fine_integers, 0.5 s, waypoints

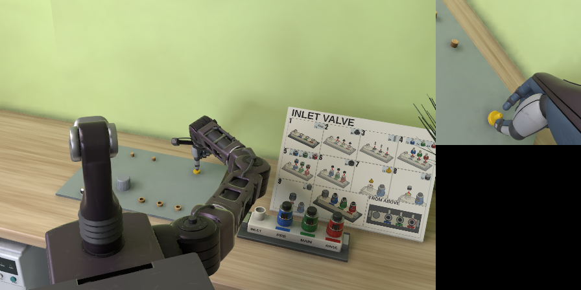R 650 -376 42, 0 0 -100, 94 -34 0, 8, tips 13 25 104, 13 54 106, 5 37 62, -8 34 55, -18 33 50. Base. Camera -566 66 877, 79 -33 -51, -36 -93 5
64954,-37640,4174,25709,18050,3,797,1283,2458,10429,1309,5378,10569,536,3653,6228,-848,3367,5518,-1751,3315,4969,0,0,0

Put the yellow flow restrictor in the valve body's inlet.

64870,-37650,3365,25705,18049,15,795,1299,2461,10432,1323,5427,10522,531,3628,6289,-858,3366,5529,-1715,3318,4971,3,1,0
